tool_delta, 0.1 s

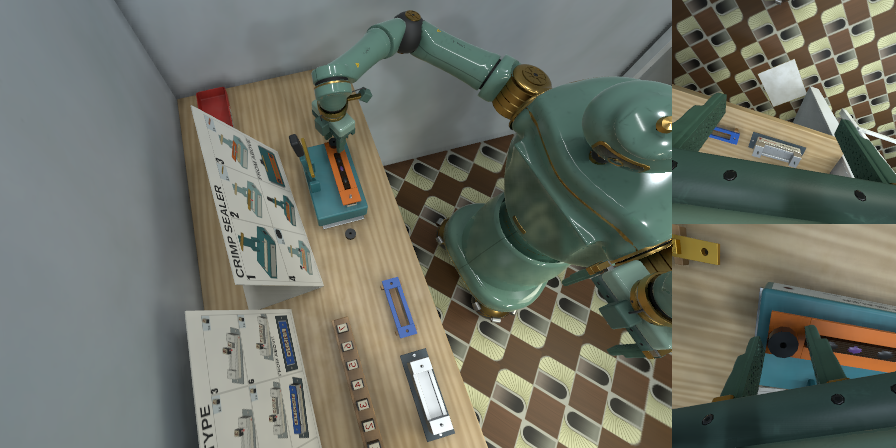R -17 780 547, 0 100 1, 63 0 -78, 42. L 415 598 77, 0 100 0, 39 0 -92, 110. Base. Camera 876, -2 93 37, 100 2 0

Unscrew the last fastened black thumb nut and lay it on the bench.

R499500500500500499460 B500500500
